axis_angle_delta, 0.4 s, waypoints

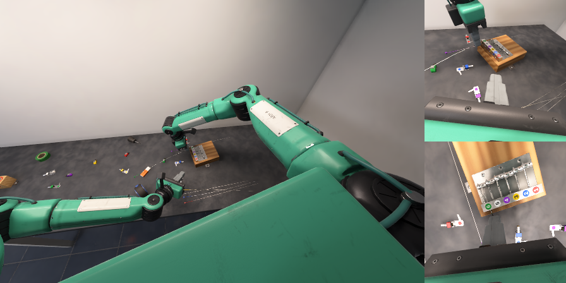R 635 -75 63, -5 -23 -97, -98 18 1, 0. L 460 -6 114, 65 -60 -47, -68 -73 0, 0. Base. Head -22 51. Camera 127 -28 751, 57 -24 -78, -38 -93 0

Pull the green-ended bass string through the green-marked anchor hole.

right position: 0.1 -0.2 0.0; rotation: -0.19 0.32 -0.93 0.2; gripper: 1.0
left position: 0.0 0.0 0.0
base: 0.0 0.0 0.0
